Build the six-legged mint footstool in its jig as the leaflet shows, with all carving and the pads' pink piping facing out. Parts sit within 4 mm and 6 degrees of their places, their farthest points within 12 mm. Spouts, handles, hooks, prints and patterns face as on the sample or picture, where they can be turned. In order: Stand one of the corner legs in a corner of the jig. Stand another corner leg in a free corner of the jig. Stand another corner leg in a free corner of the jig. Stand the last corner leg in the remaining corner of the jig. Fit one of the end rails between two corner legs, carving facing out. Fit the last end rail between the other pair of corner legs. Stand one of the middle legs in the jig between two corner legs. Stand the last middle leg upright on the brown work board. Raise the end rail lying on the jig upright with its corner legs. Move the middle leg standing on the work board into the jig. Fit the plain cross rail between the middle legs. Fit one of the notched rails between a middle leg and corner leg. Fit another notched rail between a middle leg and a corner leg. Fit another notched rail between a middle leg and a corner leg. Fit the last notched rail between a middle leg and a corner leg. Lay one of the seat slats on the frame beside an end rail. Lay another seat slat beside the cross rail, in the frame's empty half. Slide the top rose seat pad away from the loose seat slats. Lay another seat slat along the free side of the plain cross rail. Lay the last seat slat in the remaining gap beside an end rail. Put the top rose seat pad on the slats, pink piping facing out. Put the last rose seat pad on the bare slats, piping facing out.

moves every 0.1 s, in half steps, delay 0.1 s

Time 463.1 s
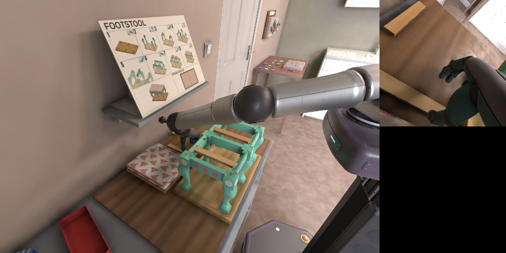C533 R500652436500600500556500583062t515509624i524585625m506586625r490540566l478539560e543554360

R498530493
R498528496
R501520499t500505500i500498500m500498500l501500499
R501508499i500495500m501495500l501500500
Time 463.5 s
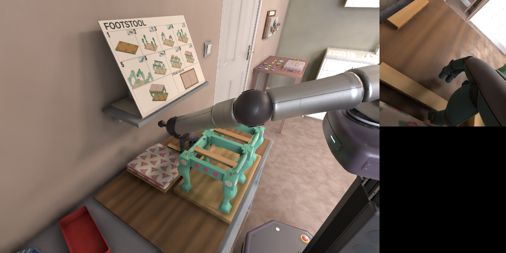C533 R499657435500600500556500583062t515509624i524585625m506586625r490540566l478539560e543558361

R500500497
R500498497i500499500m500499500
R500498497t500508500i500497500m500497500r500500499l500500499
R500500497t500504500i500495500m500495500r500500501l499500500
